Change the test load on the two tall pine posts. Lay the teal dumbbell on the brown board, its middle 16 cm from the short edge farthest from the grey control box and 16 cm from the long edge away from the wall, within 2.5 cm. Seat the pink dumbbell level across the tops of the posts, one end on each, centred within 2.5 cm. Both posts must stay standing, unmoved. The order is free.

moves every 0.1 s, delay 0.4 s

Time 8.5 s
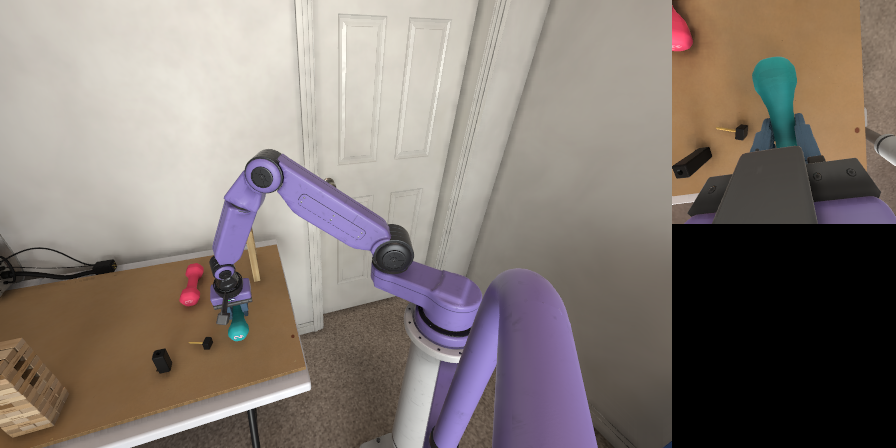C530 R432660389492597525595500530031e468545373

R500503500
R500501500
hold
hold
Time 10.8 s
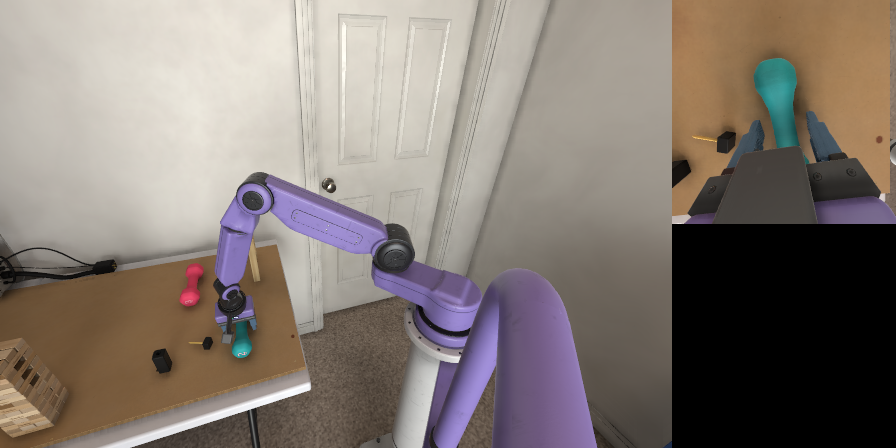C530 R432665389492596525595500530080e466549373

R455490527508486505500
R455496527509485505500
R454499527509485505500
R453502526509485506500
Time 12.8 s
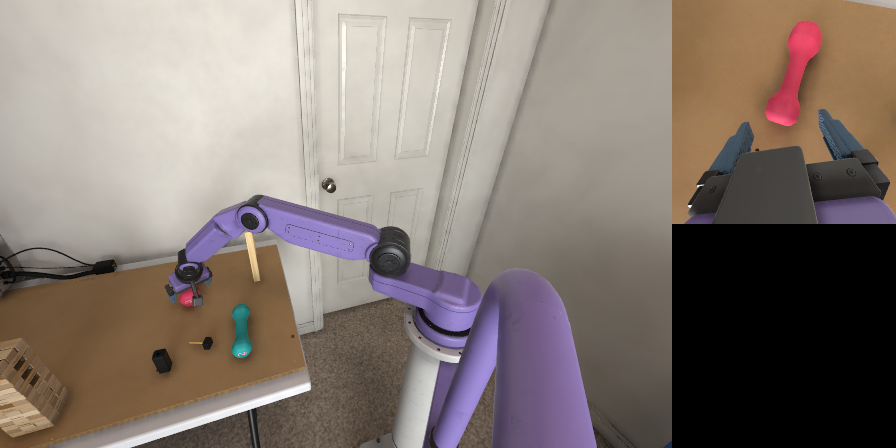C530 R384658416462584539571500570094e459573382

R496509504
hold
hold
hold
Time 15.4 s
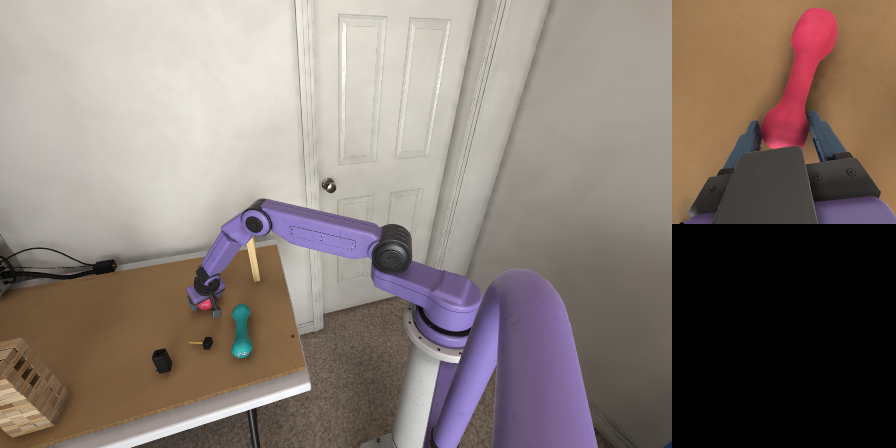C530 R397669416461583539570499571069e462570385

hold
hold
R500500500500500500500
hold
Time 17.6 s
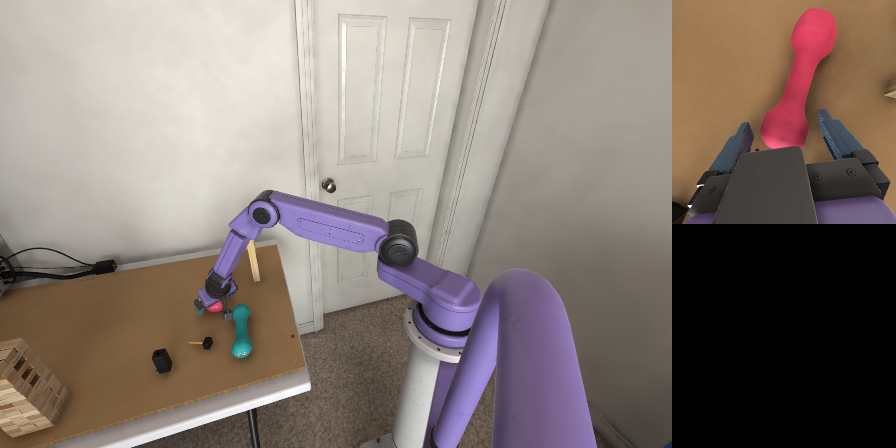C530 R403669415462584539572500570094e464567385

R496500514493515496500
R495502514493515496500
R495504516493515496500
R495505514494512496464
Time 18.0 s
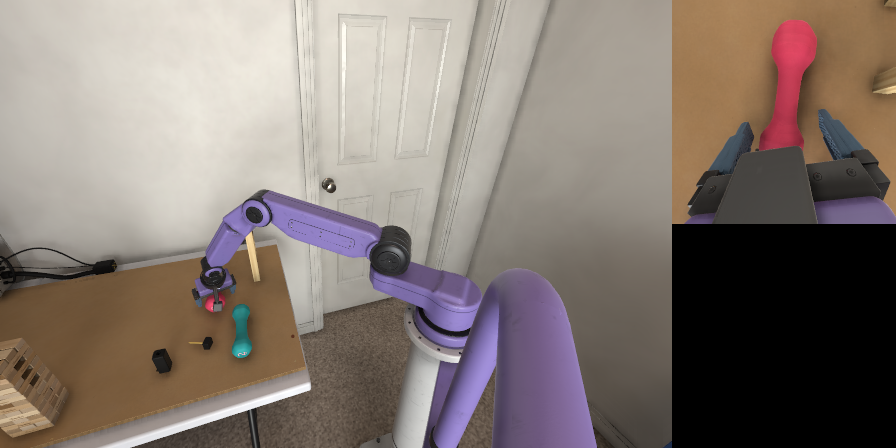C530 R401668422477590537586501550094e461569387

R495504511497506498500
R496503508
hold
hold
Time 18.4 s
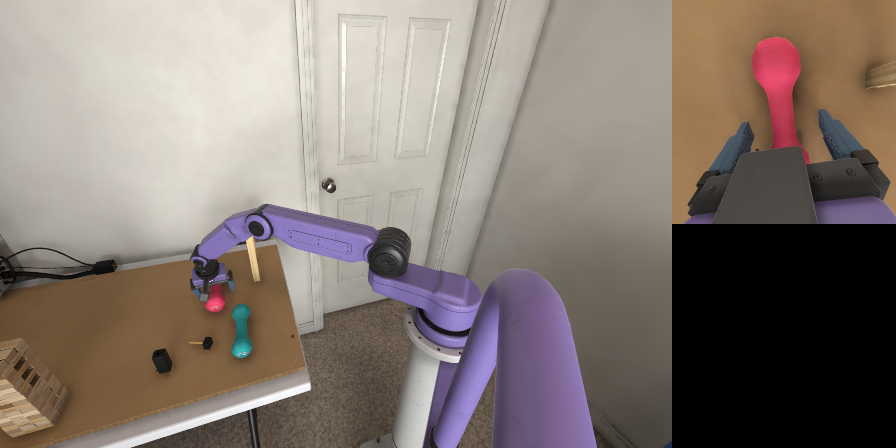C530 R399669428489594531594500533094e461582390

R500500500500500500460
R500500500500500500460
R500500500500500500469
hold
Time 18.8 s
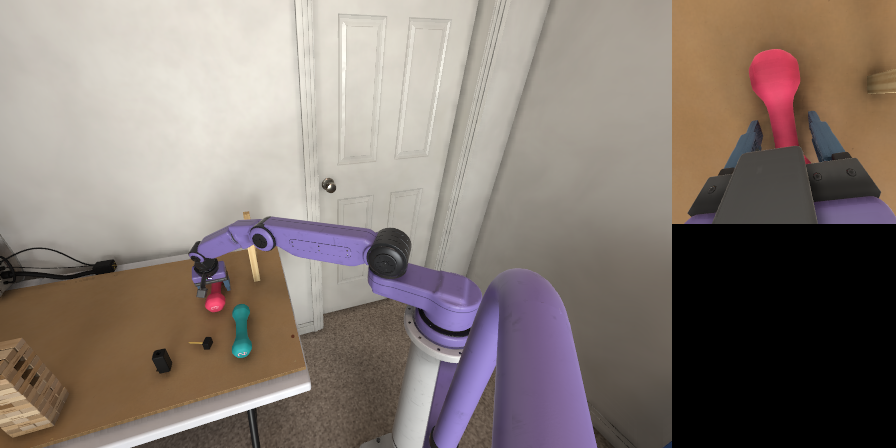C530 R398670430490595531595500532058e461587391

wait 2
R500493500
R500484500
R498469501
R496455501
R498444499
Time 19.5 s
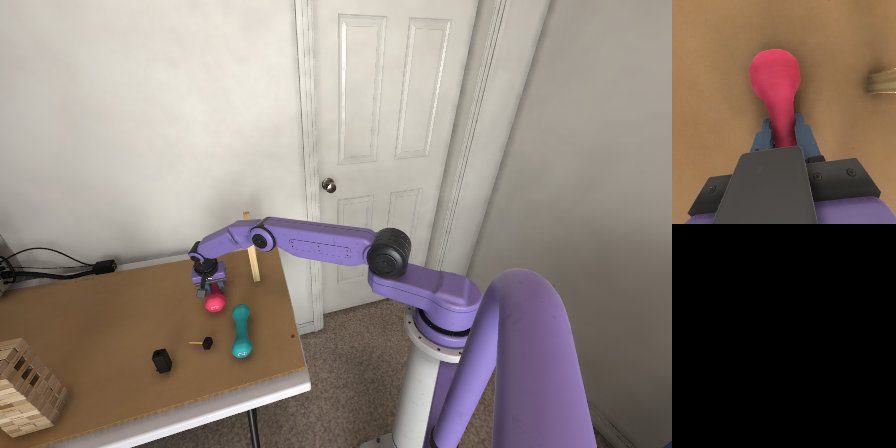C530 R399669430490595531595499532031e461586391

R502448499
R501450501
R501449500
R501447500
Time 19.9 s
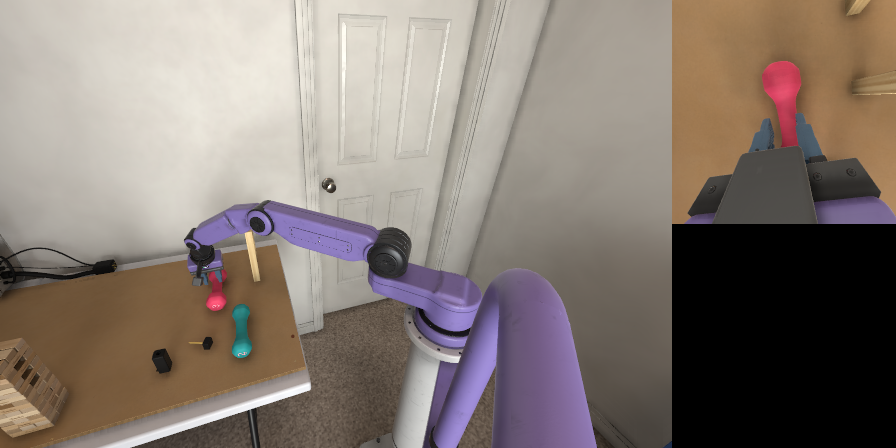C530 R398652430489594531595500532033e462571390

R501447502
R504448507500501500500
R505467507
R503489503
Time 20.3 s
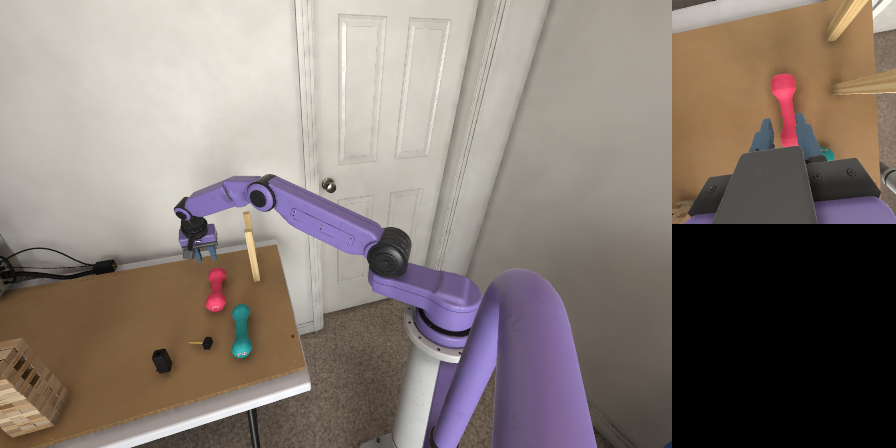C530 R398629430489595531595500532009e465557389

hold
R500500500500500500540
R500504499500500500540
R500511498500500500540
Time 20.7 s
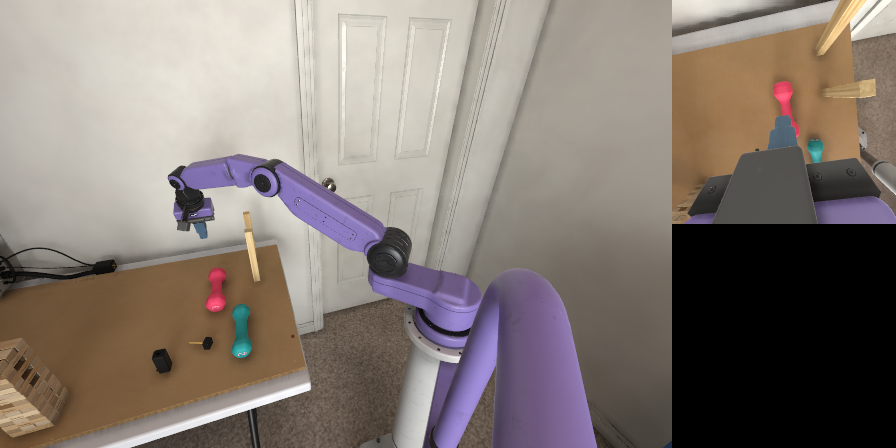C530 R400614432490595531595500532000e468551390

R500523496501500500540
R500533493502500501540
R501541491502500501540
R501545491502500501540
R501547491
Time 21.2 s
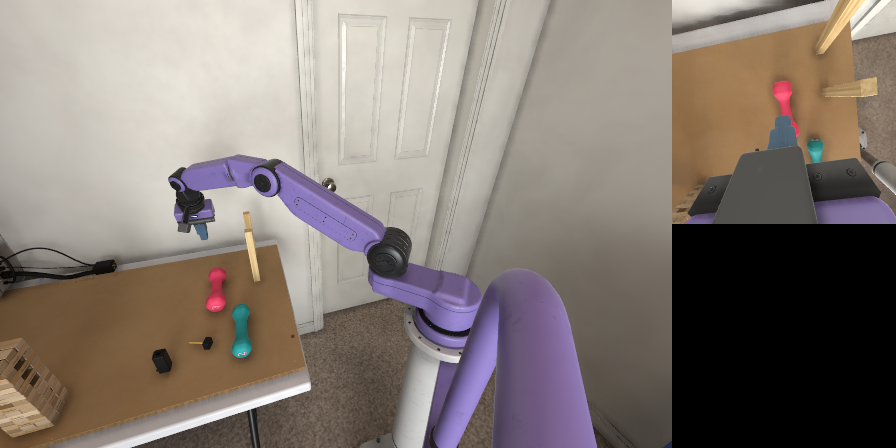C530 R400619431490594531595500531022e467552389

R501545491502500500500
R501538492
R500530493
R501519497
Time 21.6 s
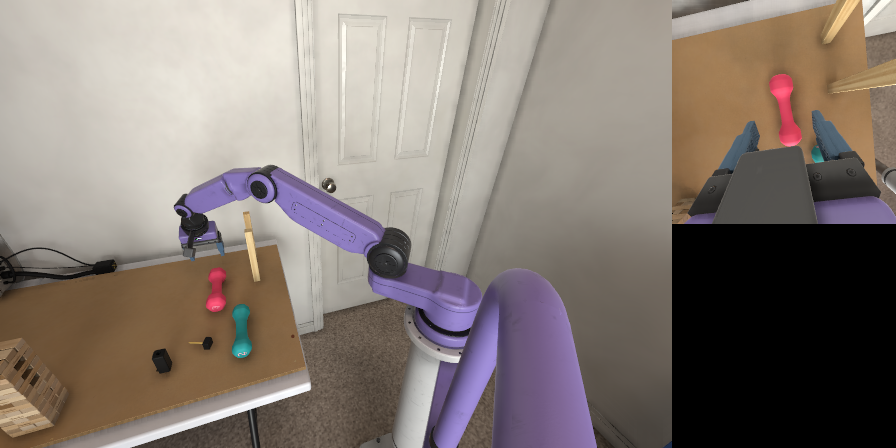C530 R400636428489593534595500532080e464557387

R500509499
R500504500
R500502499
hold
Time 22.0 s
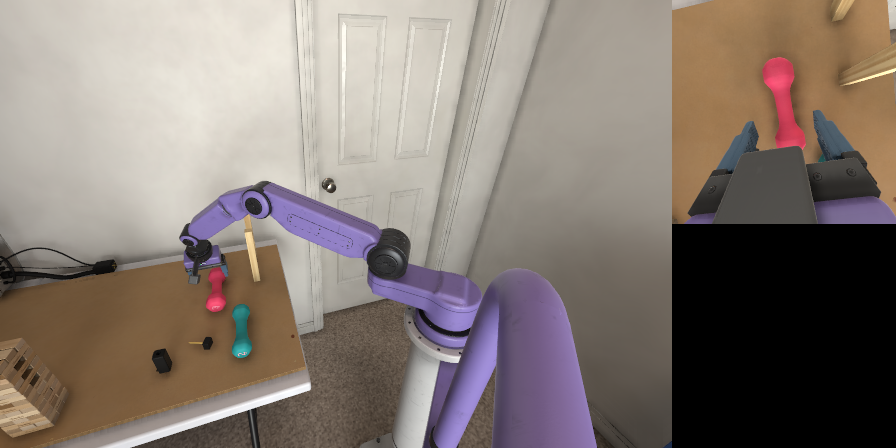C530 R400652424489593535595500531080e461564386

R500500500
hold
hold
R500505502500500500478
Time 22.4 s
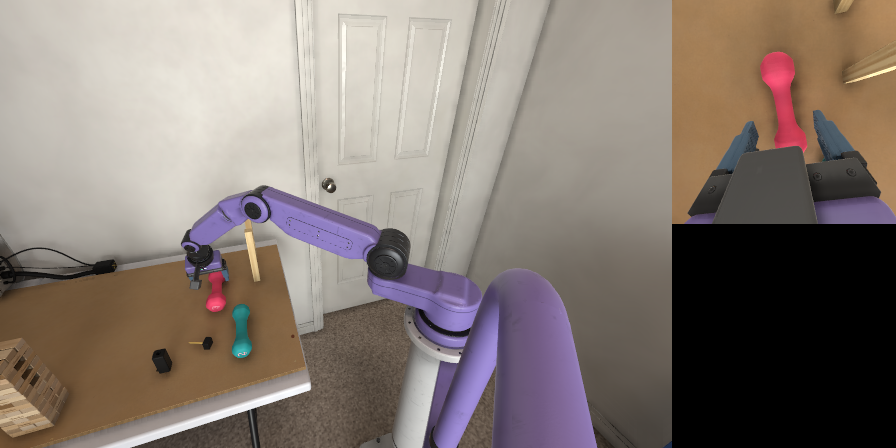C530 R400654424489593535595500531080e461565386

R499511504
R498519508
R497525510
R497527510
R497524509
R498517506
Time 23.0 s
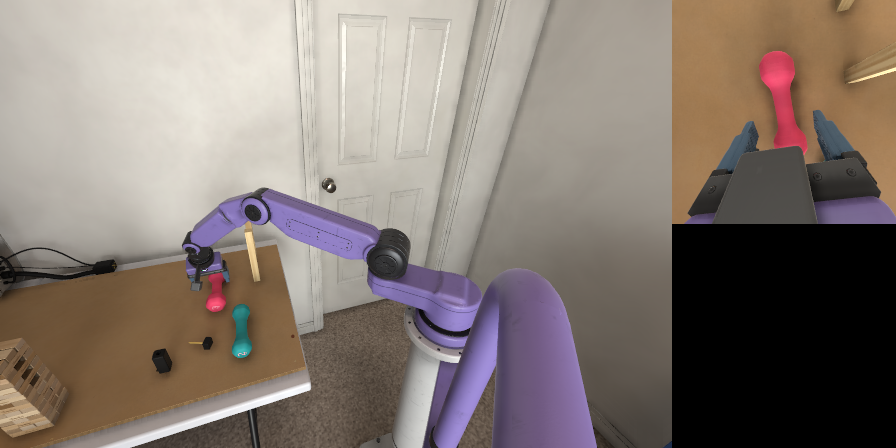C530 R400657425489593535595500531080e461570387

R498510504
hold
hold
R500500500
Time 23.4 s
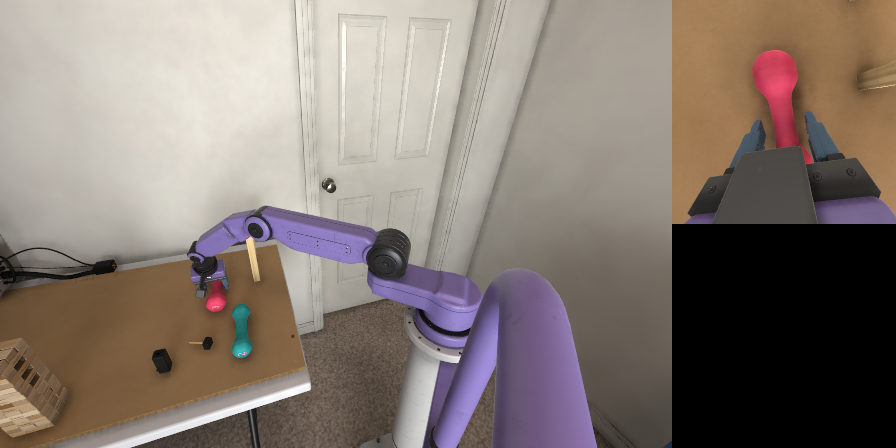C530 R399669430489593535595499531058e460582389

R500500500500499500460
R500500500500499500460
R500500500500500501460
hold
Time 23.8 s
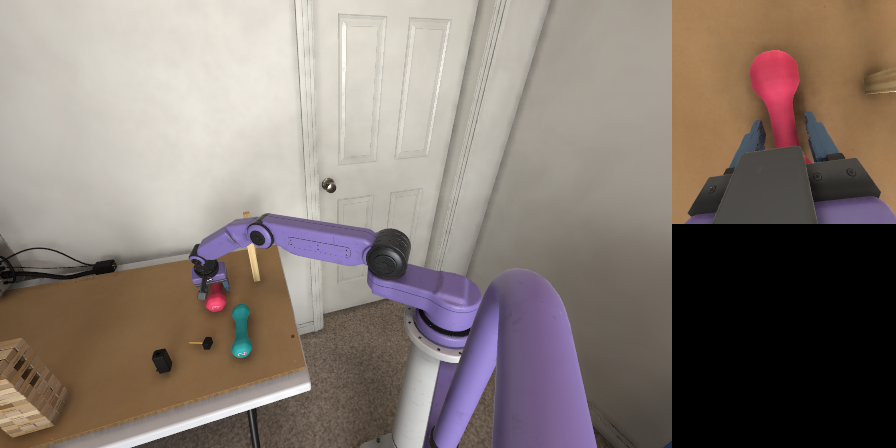C530 R399670430489593535595500531058e460584389

R500500500500500500460
R500500500500500499490
R500500500500500500490
R500500500500500500490
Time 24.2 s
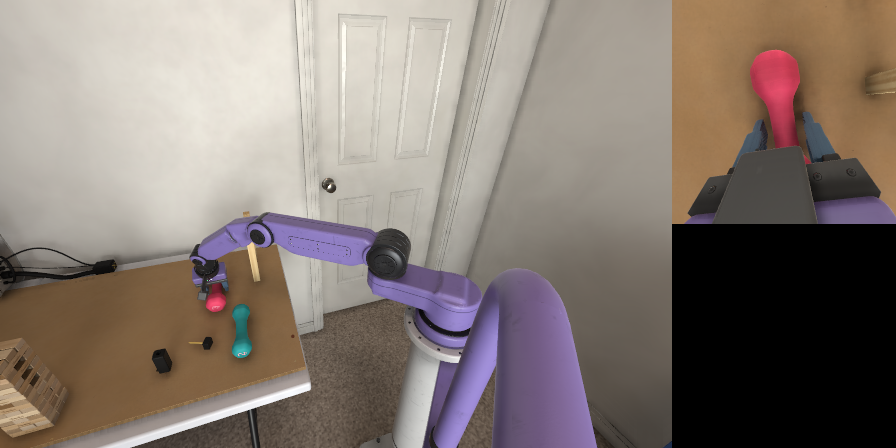C530 R399670430488593535595500532031e460583390

hold
hold
hold
hold
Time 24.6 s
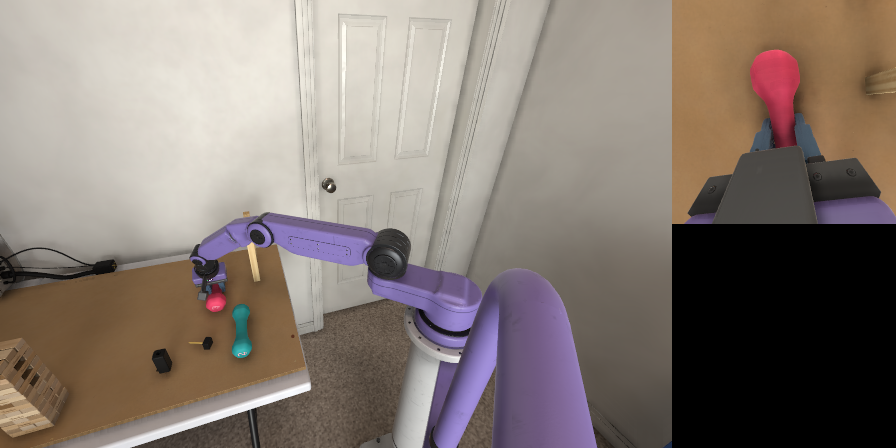C530 R399670430488593535595500532031e460584390

R500493500
R500484500
R499469501
R497456501
R498444500
R499439500
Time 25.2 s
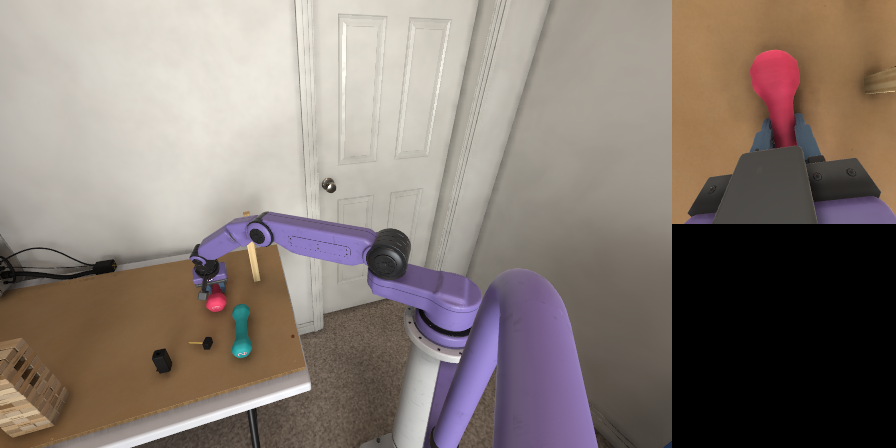C530 R399668430489593535595499532031e461581390

R499439500
R500441500
R500441500
R500442502
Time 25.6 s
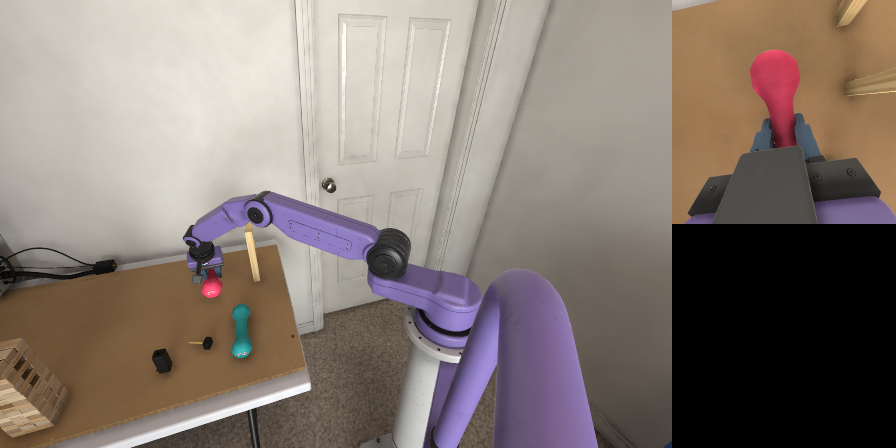C530 R399647430488593535595500532031e462565389

R503443507501501501500
R508445513
R514451523
R520461532
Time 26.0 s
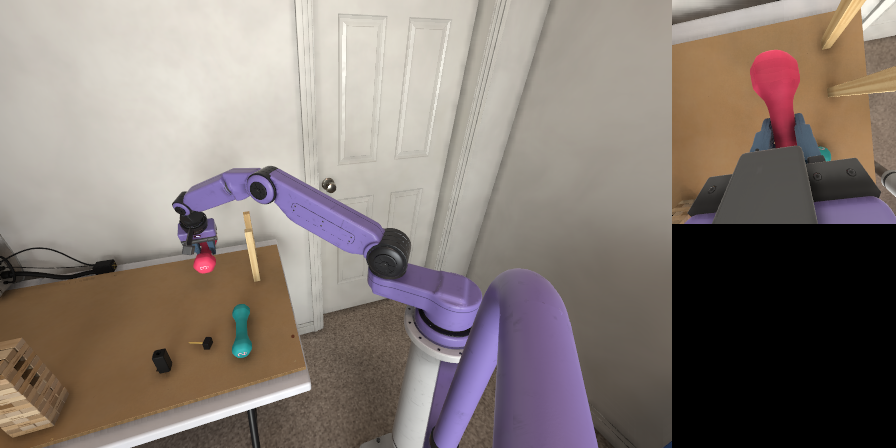C530 R399621431489593535595500532031e466552388

R526474539
R529486543
R529494543
R527498540
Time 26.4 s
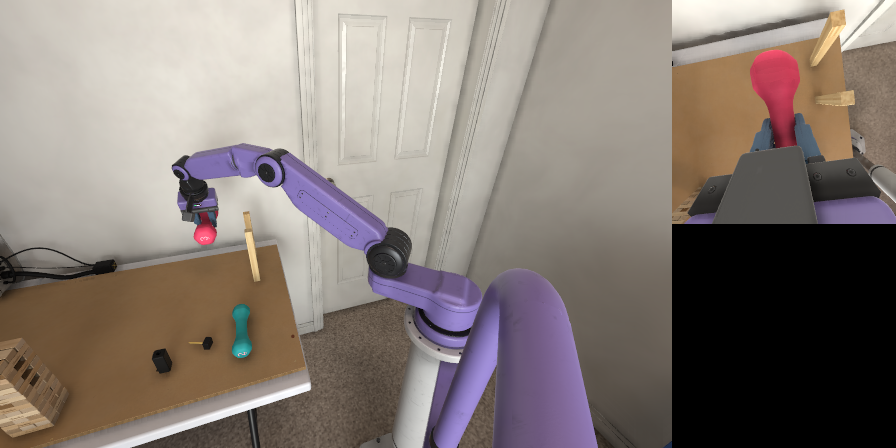C530 R405604440488593535595500531031e473544392

R522502532
R518505525
R509504513
R504502505
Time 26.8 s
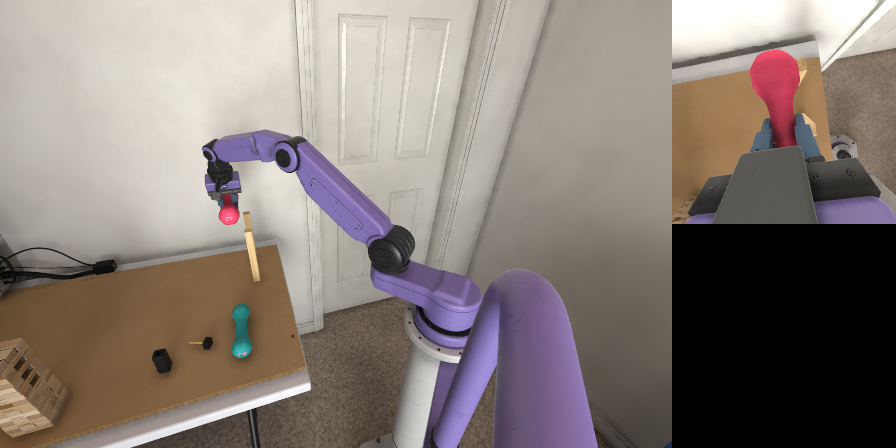C530 R417602458488593535595500531031e480541401

R501500501
hold
hold
hold
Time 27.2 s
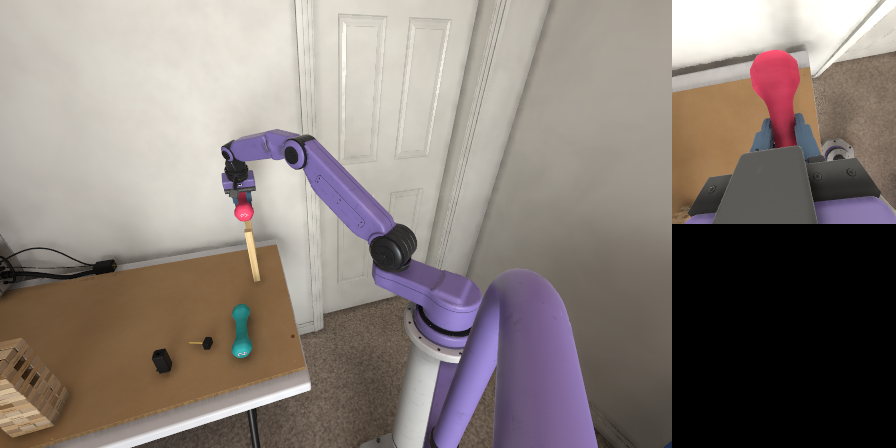C530 R422606465488593535595500531031e483542406

hold
hold
R500495499
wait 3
R500501499
R500507499
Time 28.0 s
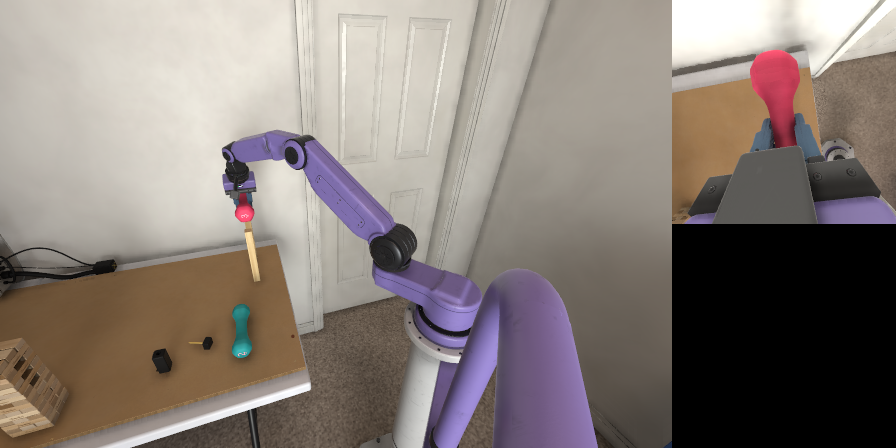C530 R423606466488593535595500531031e483542406

R500513499
R500515500
R501512500
R501506500
R500501499
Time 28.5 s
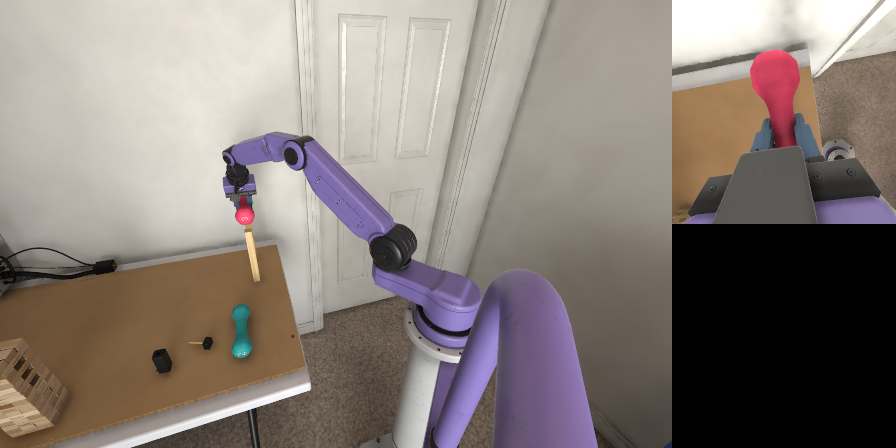C530 R422610466488593535595500531031e482543406

R500500499
R500499499
hold
R500499499
